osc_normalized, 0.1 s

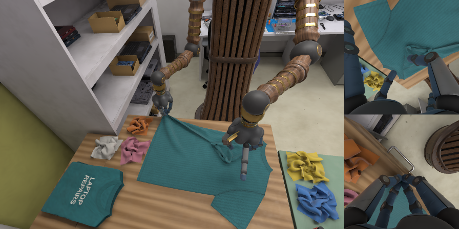R 513 -401 839, -1 0 -100, -8 100 0, 1, tips 0 -11 181, 11 1 181, 0 10 182, -14 2 181. L 792 61 989, 0 0 -100, 8 -100 1, 51, tips 0 35 179, 146 0 158, 0 -35 179, -146 0 157. Base. Camera 1244 -49 1699, -62 -26 -74, -26 96 -11

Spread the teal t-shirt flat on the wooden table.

[0.000, 0.000, 0.000, 0.000, 0.000, 0.000, 1.00, 0.000, 0.000, 0.000, 0.000, 0.000, 0.000, 0.000, 0.000, 0.000, 0.000, 0.000, 0.000, 0.000, 0.000, 0.000, 0.000, 0.000, 0.000, -0.29, 0.000, 0.143, 0.003, -0.084, 0.000, 0.046, 0.000, -0.167, 0.003, 0.083, 0.000, 0.052, 0.000, 0.000, 0.000]
